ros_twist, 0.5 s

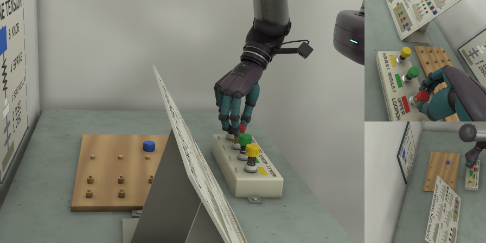R 343 0 75, 0 0 -100, 69 73 0, 16, tips 14 31 124, 24 63 125, 6 61 124, -10 41 57, -22 41 52. Base. Camera 511 1062 423, -4 -95 -30, -100 3 5

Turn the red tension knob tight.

twist: {linear: {x: 0.002, y: 0.001, z: 0.000}, angular: {x: 0.00, y: -0.02, z: -2.06}}
gripper: {position: 0.001}
thumb: {thumb_x: 0.000, thumb_y: 0.000, thumb_z: 0.000}
index: {index_x: 0.000, index_y: 0.000, index_z: 0.000}
middle: {middle_x: 0.000, middle_y: 0.000, middle_z: 0.000}
ring: {ring_x: 0.000, ring_y: 0.003, ring_z: -0.002}
little: {little_x: 0.000, little_y: 0.000, little_z: 0.000}
cmd_vel: {linear: {x: 0.000, y: 0.000}, angular: {z: 0.000}}
